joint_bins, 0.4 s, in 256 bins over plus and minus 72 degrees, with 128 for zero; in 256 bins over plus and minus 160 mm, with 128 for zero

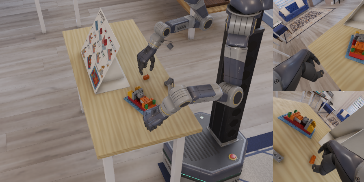R joints -28 -28 17 123 6 -59 1, 332 -183 53, 0 0 -100, 97 24 0, 28, tips 15 17 124, 15 77 126, 7 44 74, -10 40 66, -22 39 60. L joints 48 25 -32 91 40 -91 -22, 473 244 117, -20 -19 -96, -94 33 13, 11, tips 15 -28 124, 15 -65 125, 7 -43 74, -10 -40 66, -22 -39 60. Torso joints 569. Base. Camera 861 1092 1111, -26 -71 -66, -93 36 -2

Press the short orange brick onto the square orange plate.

128 128 128 128 128 128 128 75 128 128 128 128 128 128 128 128 128 128 128 128 128 128 128 130 133 130 119 133 127 120 28 128 128 128 128 128 128 128 128 128 128 128 128 128 128 128 128 128 128 128
